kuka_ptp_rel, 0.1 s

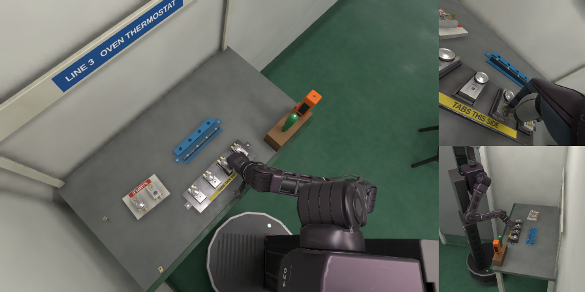R joints -44 12 17 128 -10 -61 53, 208 -339 873, 0 -2 -100, 64 -77 2, 0, tips 12 34 105, 14 43 105, 5 37 58, -8 34 52, -17 34 47. Torso joints 816. Base. Camera 299 -95 1824, -4 -32 -95, -100 -7 6

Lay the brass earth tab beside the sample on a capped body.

PTP_REL {A1 -0.18, A2 0.57, A3 -0.39, A4 -0.19, A5 -0.18, A6 0.06, A7 0.83}
